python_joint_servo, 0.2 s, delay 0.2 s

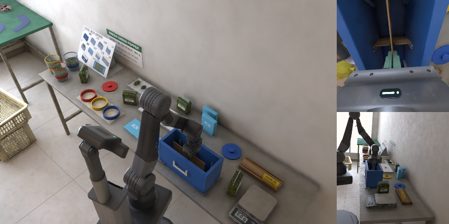R joints 14 25 112 0 42 -88, 379 -145 949, 0 0 -100, 96 -28 0, 2. Torso joints 481. Base. Camera -535 -455 2261, 63 31 -71, 44 -90 0
arm.servo_j([0.240, 0.438, 1.962, 0.000, 0.741, -1.528])
arm.gripper.move(0.002)
torso.move(0.481)
base.move(0.000, 0.000, 0.000)

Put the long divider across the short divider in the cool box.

arm.servo_j([0.238, 0.527, 1.991, 0.001, 0.623, -1.527])
arm.gripper.move(0.016)
